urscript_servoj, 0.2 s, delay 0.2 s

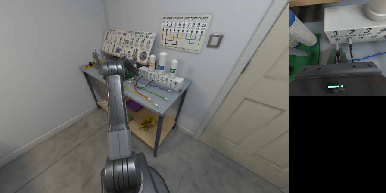R joints 12 59 41 -36 56 64, 801 -322 57, 31 -57 -76, -88 -48 0, 12. Torso joints 279. Camera -88 -34 512, 72 -30 -62, -38 -92 0
servoj([0.2072, 1.0306, 0.7182, -0.6366, 0.9859, 1.1164])
rq_move(227)
set_torso([0.279])

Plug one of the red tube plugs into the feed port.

servoj([0.2079, 1.0412, 0.7073, -0.6469, 0.9939, 1.1232])
rq_move(254)
